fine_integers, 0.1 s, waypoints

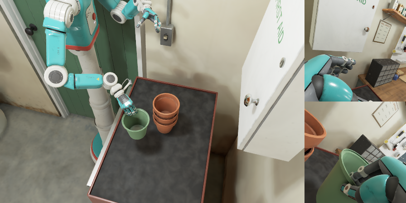R 312 -312 189, 44 -17 -88, 56 -72 41, 0, tips 11 24 83, 14 34 83, 3 31 82, -8 29 81, -19 32 73. L 335 -102 457, -19 -94 -28, -96 24 -14, 63, tips 10 8 81, 14 -69 82, 3 -70 83, -8 -70 80, -19 -69 68. Camera 470 -858 1015, -9 59 -80, 99 15 0
31172,-31240,18873,26000,9693,5182,0,1115,2360,8251,1401,3433,8326,257,3108,8198,-846,2900,8091,-1879,3172,7302,33509,-10196,45661,11424,-16326,10276,6340,994,757,8135,1394,-6941,8211,262,-6972,8271,-830,-7025,8021,-1856,-6865,6761

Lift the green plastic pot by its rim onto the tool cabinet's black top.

31339,-31353,13590,26385,8547,4806,98,1105,3402,7883,1317,2918,8106,263,3109,8146,-831,2850,8067,-2135,3168,7283,33489,-10202,45682,11411,-16329,10288,6340,994,757,8135,1394,-6941,8211,262,-6972,8271,-830,-7025,8021,-1856,-6865,6761
